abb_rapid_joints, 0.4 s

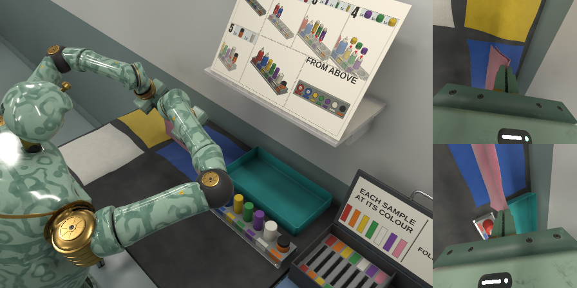R joints 120 30 -85 104 -139 111 -52, 595 -107 180, 47 -1 -88, 88 -1 47, 2. L joints 128 30 -97 103 112 -97 13, 602 105 177, 47 0 -88, 88 -2 47, 2. Torso joints 175. Base. Camera 11 -803 962, 51 55 -66, 73 -68 0
T_ROB_R: MoveAbsJ [119.7,30.3,-85.3,104.4,-139.1,110.7,-51.6], vmax, fine, tool0;
T_ROB_R: g_MoveTo 2.3;
T_ROB_L: MoveAbsJ [128.4,29.8,-97.1,103.3,111.6,-97.4,13.1], vmax, fine, tool0;
T_ROB_L: g_MoveTo 2.3;
Set_torso [175.4];
Set_base [0.0,0.0,0.0];

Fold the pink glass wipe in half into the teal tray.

T_ROB_R: MoveAbsJ [117.1,28.4,-86.5,97.4,-147.7,100.1,-50.5], vmax, fine, tool0;
T_ROB_R: g_MoveTo 0.0;
T_ROB_L: MoveAbsJ [123.7,27.8,-95.8,96.6,94.8,-91.6,9.2], vmax, fine, tool0;
T_ROB_L: g_MoveTo 0.0;
Set_base [0.0,0.1,0.0];
